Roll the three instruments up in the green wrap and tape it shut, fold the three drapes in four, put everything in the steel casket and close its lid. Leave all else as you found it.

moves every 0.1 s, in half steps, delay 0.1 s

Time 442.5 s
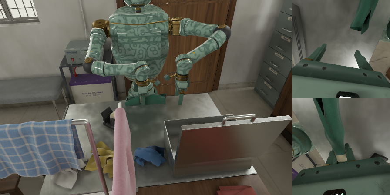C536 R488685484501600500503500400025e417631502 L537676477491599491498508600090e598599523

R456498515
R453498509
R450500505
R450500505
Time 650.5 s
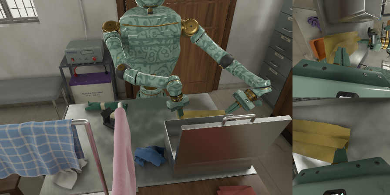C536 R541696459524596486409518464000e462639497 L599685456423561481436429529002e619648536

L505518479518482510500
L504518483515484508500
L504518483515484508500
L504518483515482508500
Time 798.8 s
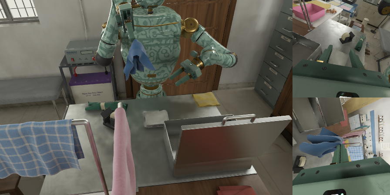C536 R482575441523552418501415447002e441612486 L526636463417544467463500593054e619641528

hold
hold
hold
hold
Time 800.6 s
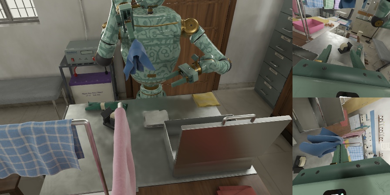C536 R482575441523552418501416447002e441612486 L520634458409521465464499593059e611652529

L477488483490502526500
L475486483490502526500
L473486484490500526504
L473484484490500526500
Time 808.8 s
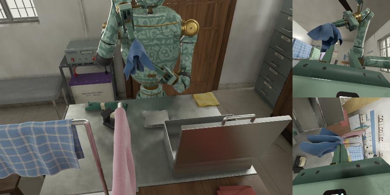C536 R482575441523552418501415447002e441612486 L500611462429433477469500595045e555677539

hold
hold
hold
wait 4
L486490500497492505495
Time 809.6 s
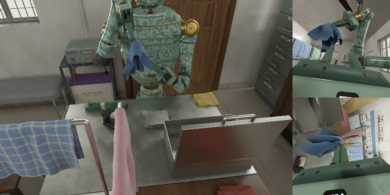C536 R482575441523552418501415447002e441612486 L500611462429433477469500595045e555677539

L476482499497486507500
L482486501499490504500e486502502
L494494501e521502493
L498496500498496502495e523500493
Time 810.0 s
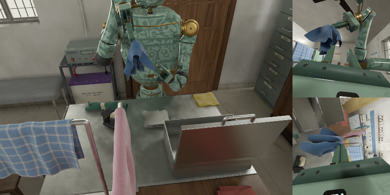C536 R482575441523552418501415447002e441612486 L496609462433430474463500593040e551677540

L486488500499490504500
L476482501499486504497
L484488500499490504500e488500502
L496496501e519500491
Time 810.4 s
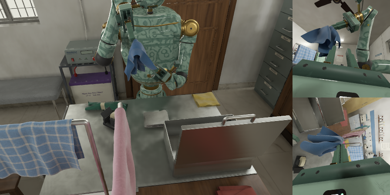C536 R482575441523552418501415447002e441612486 L493606462437428470456500590032e550677540

L496494499498496502495e511500492
L482484501497488505500
L474478500497486505500
L477476495
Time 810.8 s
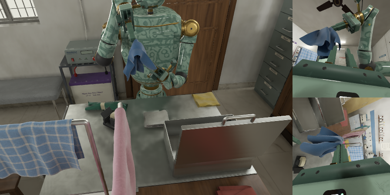C536 R483575441523552418501416447002e441612486 L491604461441426467451500587027e549676539

L482476490
L482476488
L480474491500500500497
L481476493
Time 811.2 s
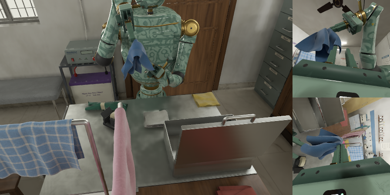C536 R483575441523552418501416447002e441612486 L486599459442425467450501586027e544674536

L487482494500500500495
L497490494
L502496498500500500495
L502500498
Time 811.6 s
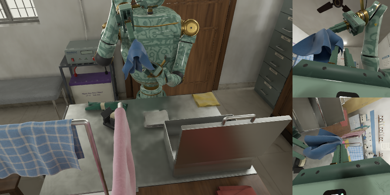C536 R482575441523552418501415447002e441612486 L484596458442425467450501586014e542672533

L502500498500500500496
hold
L502498500502500500497
hold
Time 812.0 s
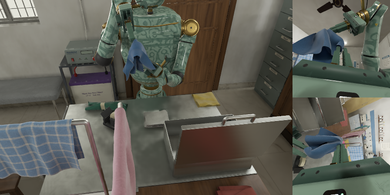C536 R482575441523552418501415447002e441612486 L485596457442426467450500586003e542672532

L500500502500500500497
hold
hold
hold
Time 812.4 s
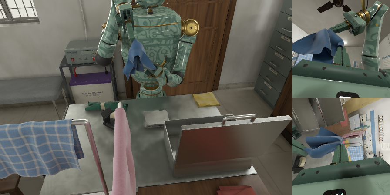C536 R482575441523552418501415447002e441612486 L485596457442426466450500586002e543672532

hold
L500498502500500500504
hold
hold
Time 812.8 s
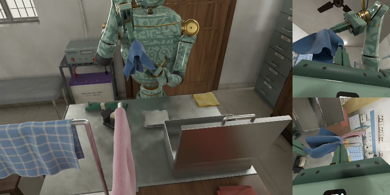C536 R482575441523552418501415447002e441612486 L485596457442426466450500586002e543672532

hold
hold
hold
hold
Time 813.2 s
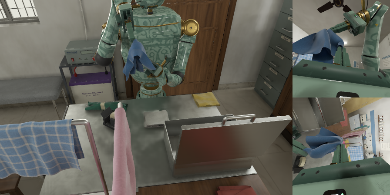C536 R482575441523552418501415447002e441612486 L485596457442426466450500586002e543672532

hold
hold
hold
hold
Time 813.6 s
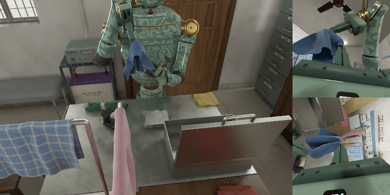C536 R482575441523552418501415447002e441612486 L485596457442426466450500586002e543672532

hold
hold
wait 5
R498502498505492493500 L500496500512508500500
R497504496512484486500e486504500 L502492498524516501500
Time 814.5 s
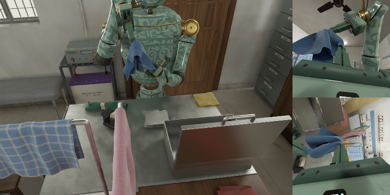C536 R482575441523552418501415447002e441612486 L485596457442426466450500586002e543672532

R495504495516482484500e470498500 L504490497528520500500
R493504495516482484500e468496501 L502490500528522500500
R495504497516480484500e470498502 L502490500528520500500
R495504497514480484500e470498502 L504492499530520500500
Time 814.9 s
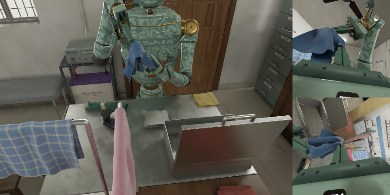C536 R481576439538557427499422438002e437612486 L485594456437433461462482591002e556671525

R495502497514480484500e470498502 L504492499530520498500
R495502497516482484500 L504492499528520498500
R493502497516482484500e482500503 L502492500528520500500
R493502497514482484500 L502492500528520500500
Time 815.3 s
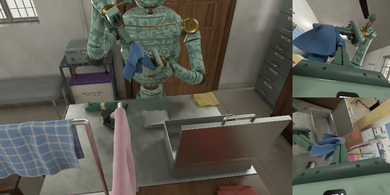C536 R481577438555559441500429429002e431612487 L486592456431442457476462589002e575661514

R494502499514482484500 L502490502530522500500
R495504497516482486500 L504490499530520500500
R495504497514490488500 L504490497531516502500
R496506499511498492500 L502488500531512504500e539432476
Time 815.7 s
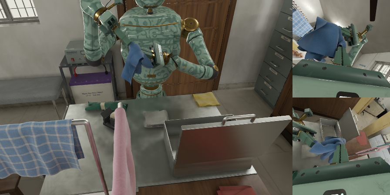C536 R479578437569557456502438422002e429612487 L486590456424452456490442581002e587648507

R496508499509502495500 L502486500533508503500
R498506498509502495500 L504486497533508503500
R498508498509500493500 L504488497533508503500e528432484
R498508498509500493500 L504488497533508503500e528428486
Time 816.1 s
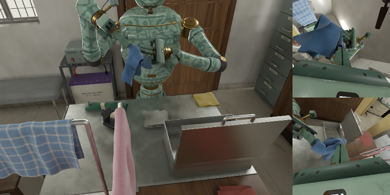C536 R479579437573557461499444417002e428613487 L486588455422461452498424565002e594634502

R498508498511502494500 L502488500533510503500e525428488
R498506498511502494500 L504488499533510503500e521430493
R498506498509502493500 L504488497533508503500e518432497
R495508497509500493500 L502486500533508503500e518420499
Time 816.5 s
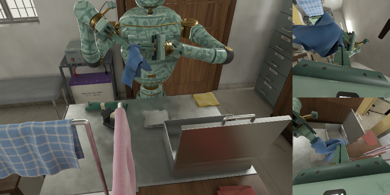C536 R478581436575556465496451413002e427614487 L487586455419471449504410544002e600619500

R496508499509500495500 L502486500533508503500e519406503
R498506498509502495500 L502488500533510503500e518400510
R500506498511502494500 L504486499533510503500e510400515
R498508498511502492500 L504488499535508503500e509406519
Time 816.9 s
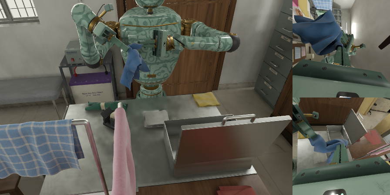C536 R477583435577555468493456410002e427615488 L487584454417480448509403523002e603600501

R496508499509502493500 L502488500535508505500e503416520
R496506499509500495500 L502488500533508505500e499426522
R498506500509502495500 L502488498533504503500e493424523
R498506502506504497500 L501488496531498504500e487428522
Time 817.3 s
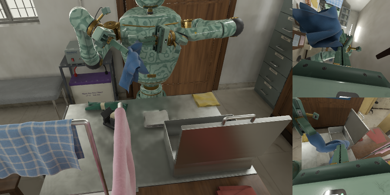C536 R477585434580553472490465407002e426616488 L488581454414491450513401494002e604583505

R498504502504502497500 L500494498521498503500e492456515
hold
R500498500500500500500
hold
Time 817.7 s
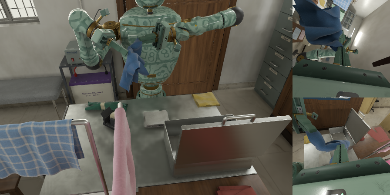C536 R476586435581552472488468406002e426618488 L488580453414497449515403479002e603573508

hold
hold
hold
R499502504502502498500 L500494498514498502500
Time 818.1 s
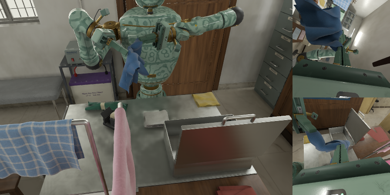C536 R476586434581552472488468406002e426617488 L488580453414497449515403480002e603573508

R495506505506504497500 L499490496529496504500
R493506505505504495500 L499486496533496503500
R495506505505504495500 L499488496533496503500
R499506504506504497500 L501488494533496505500
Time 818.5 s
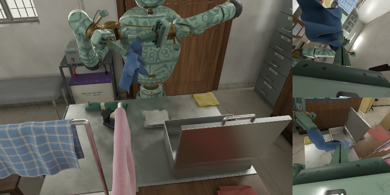C536 R475587435581551471485471405002e425619489 L488578452415504448518408464002e600564512

R499506504506504497500 L503488493533494505500
R499506504506504497500 L501490496533494503500
R497506505507504495500 L499488496533496503500
R497506505507504495500 L499490496533496505500
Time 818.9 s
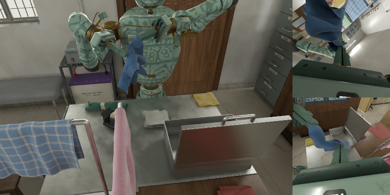C536 R475588436581551471481476405002e424621490 L488576451416514447522421443002e595553518

R496506503506504497500 L501490494533496505500
R496506503506504497500 L501490496533496505500
R497506505506504497510 L499488496531496506500
R497504505504504497508 L499492496527494504500
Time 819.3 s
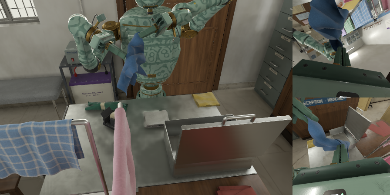C536 R474590436582550471478481404002e422623490 L488574449417525450527438426002e592549520

R497502505504502497508 L500494498525492504500
R497500505504502499500 L498494498523492505500
R497500505502502500519e502502500 L497494496521490505500
R497500505502504500500 L499496496521490505500
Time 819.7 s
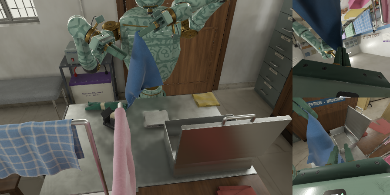C536 R474591437582549471475484404020e421624491 L488573448419531451533455417002e589547521

R491504507504504499507 L499496496521492505500
R471518520506504497500 L497494494521492505500
R448534534505506495507 L495494493519492505500
R437540541505506495500 L495494493517492504500
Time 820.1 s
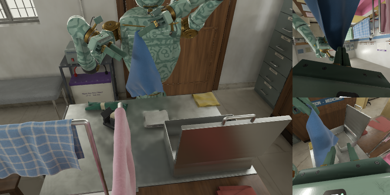C536 R471593439581549469472487405037e418627493 L488572447421536451540470413002e586545522

R438542543507506495506e450550544 L495496491515494504500
R440542543507506495500e454548547 L497496490515494506500
R441544541507506495507e455548551 L499496490515494506500
R449554538505506495500 L497496496510496503500
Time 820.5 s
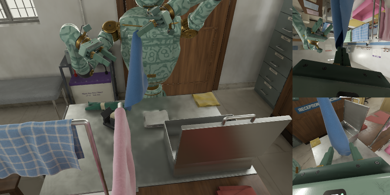C536 R457602448582547467466492406050e407638502 L487571445422540452545483412002e584545520

R459566536506504497507
R465572535506502499500
R467574535504502499506e491556560
R464574533504504499500e499556561
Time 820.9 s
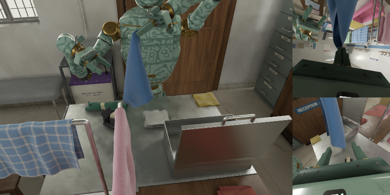C536 R447615456581546465462497407064e400650515 L486571444422541452547487413002e583546520

R466568531506504499500e500548559
R481542521504502499500e499526536
R495514509
hold
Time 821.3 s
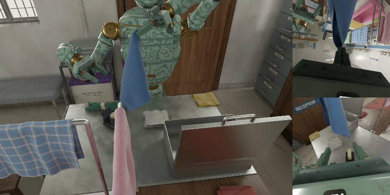C536 R441628462581547464460500409070e401659526 L486571444422541452547487413002e583546520

hold
hold
hold
hold
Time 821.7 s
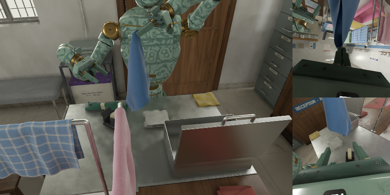C536 R441629462581547464460500408070e400659526 L486571444422541452547487413002e583546520

hold
hold
hold
hold
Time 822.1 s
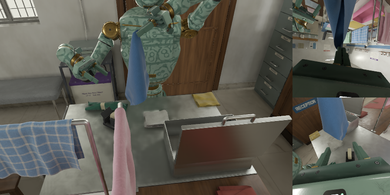C536 R441629462581547464460500408070e400659526 L486571444422541452547487413002e583546520

hold
hold
hold
hold
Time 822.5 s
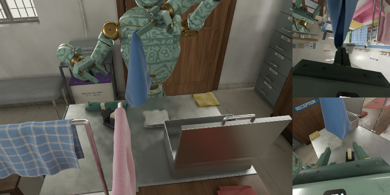C536 R441629462581547464460500408070e400659526 L486571444422541452547487413002e583546520

hold
hold
hold
hold
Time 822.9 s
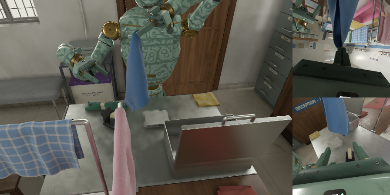C536 R441629462581547464460500408070e400659526 L486571444422541452547487413002e583546520

hold
hold
hold
hold
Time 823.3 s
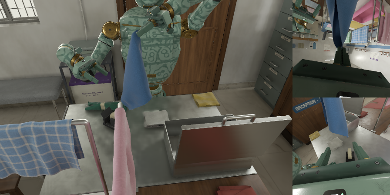C536 R441629462581547464460500408070e400659526 L486571444422541452547487413002e583546520

hold
hold
hold
hold
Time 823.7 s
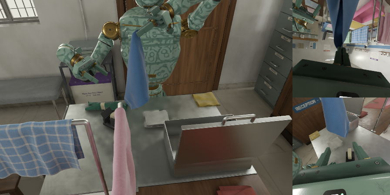C536 R441629462581547464460500408070e400659526 L486571444422541452547487413002e583546520

hold
hold
hold
hold
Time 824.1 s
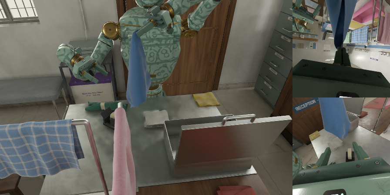C536 R441629462581547464460500408070e400659526 L486571444422541452547487413002e583546520

hold
hold
hold
hold
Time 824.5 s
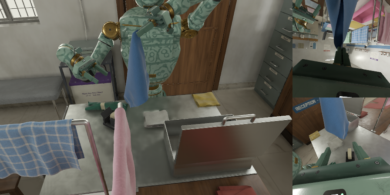C536 R441629462581547464460500408070e400659526 L486571444422541452547487413002e583546520

hold
hold
hold
hold
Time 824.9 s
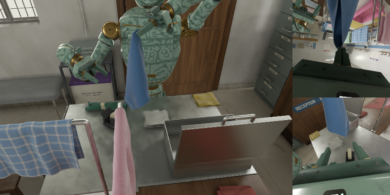C536 R441629462581547464460500408070e400659526 L486571444422541452547487413002e583546520

hold
hold
hold
hold
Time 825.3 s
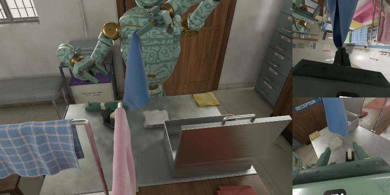C536 R441629462581547464460500408070e400659526 L486571444422541452547487413002e583546520

hold
hold
hold
hold
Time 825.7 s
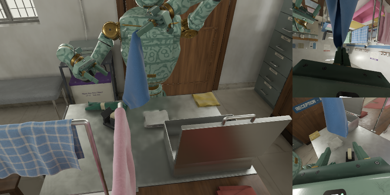C536 R441629462581547464460500408070e400659526 L486571444422541452547487413002e583546520

hold
hold
hold
hold
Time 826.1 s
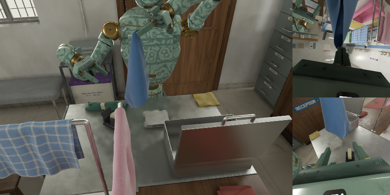C536 R441629462581547464460500408070e400659526 L486571444422541452547487413002e583546520

hold
hold
hold
Re485494508
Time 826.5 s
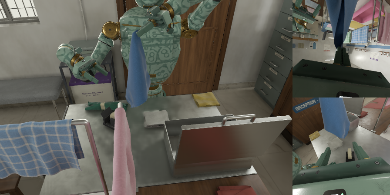C536 R441629462581547464460500408070e400659526 L486571444422541452547487413002e583546520

Re461484522
Re444474530
Re440466533
Re442460533
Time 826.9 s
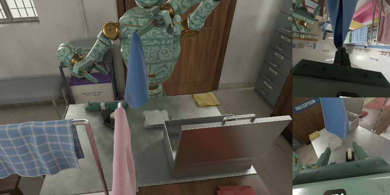C536 R441629462581547465460500408070e393656530 L486571444422541452547487413002e583546520

Re444456532
R510502499497508496500e470480529 L499498494
R521502495493518493500 L500498484
R529502494489524492500 L499498478498498500500e495514480
